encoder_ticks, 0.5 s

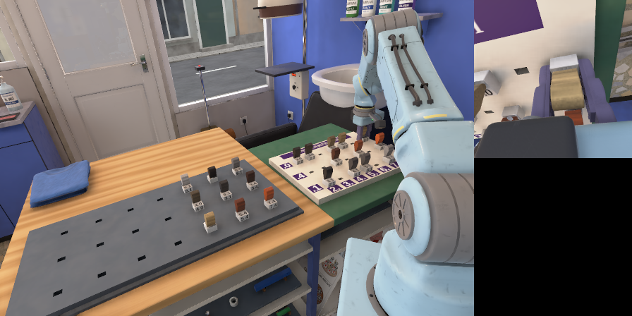R joints 75 59 -7 70 -8 60 -58, 185 -631 37, 1 0 -100, -67 -74 -1, 25. Torso joints 573. Base. Camera 178 362 495, 41 -78 -48, -91 -41 -10
2903,2720,1965,2843,1961,2735,1384,25,573,0,0,2048

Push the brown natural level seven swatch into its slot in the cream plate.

2900,2715,1965,2851,1962,2731,1387,40,573,0,0,2048
